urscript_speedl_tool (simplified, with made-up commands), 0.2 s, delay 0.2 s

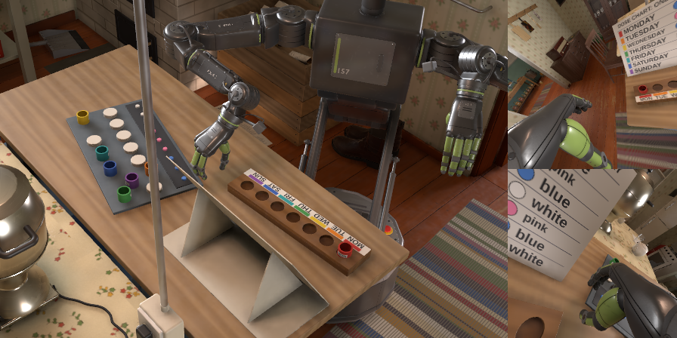R -64 1184 1311, 0 100 0, -83 0 -56, 45, tips 15 16 124, 24 77 125, 6 77 125, -10 40 66, -21 39 59. L 493 977 1163, 0 100 0, 26 0 96, 96, tips 15 12 123, 21 -106 124, 4 -106 125, -13 -107 122, -28 -104 102. Base. Camera 1262, 3 67 74, 100 -4 0

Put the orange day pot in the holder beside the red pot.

right: speedl(in_tool([-0.175, 0.160, 0.000, 0.01, 0.01, 0.19]), a=5)
right: rq_move(134)
right: set_thumb([0.000, 0.000, 0.000])
right: set_index([0.000, 0.000, 0.000])
right: set_middle([0.000, 0.000, 0.000])
right: set_ring([0.000, 0.000, 0.000])
right: set_little([0.000, 0.000, 0.000])
left: speedl(in_tool([0.000, 0.000, 0.000, 0.00, 0.00, 0.00]), a=5)
left: rq_move(0)
left: set_thumb([0.000, 0.000, 0.000])
left: set_index([0.000, 0.000, 0.000])
left: set_middle([0.000, 0.000, 0.000])
left: set_ring([0.000, 0.000, 0.000])
left: set_little([0.000, 0.000, 0.000])
set_base([0.000, 0.000, 0.00])
